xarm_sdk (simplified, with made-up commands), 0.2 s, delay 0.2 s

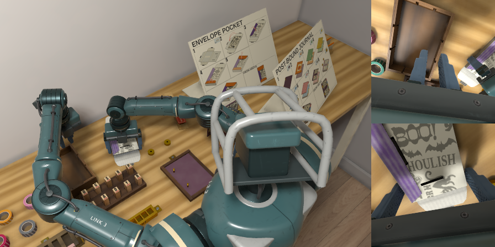R 565 74 15, 1 1 -100, -47 -88 -1, 101. L 604 255 143, 14 2 -99, 10 -99 0, 20. Base. Camera -224 403 1010, 54 -42 -72, -62 -79 0
right.set_servo_cartesian([564.9, 73.6, 14.9, -179.4, -0.3, -28.0])
right.set_gripper_position(782)
left.set_servo_cartesian([604.5, 254.7, 143.4, -179.8, -8.0, 5.7])
left.set_gripper_position(153)
base.move(0.0, 0.0, 0.0)

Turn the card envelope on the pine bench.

right.set_servo_cartesian([567.1, 74.2, 14.3, -179.6, -0.2, -49.9])
right.set_gripper_position(780)
left.set_servo_cartesian([604.5, 254.7, 143.3, -179.8, -8.0, 5.7])
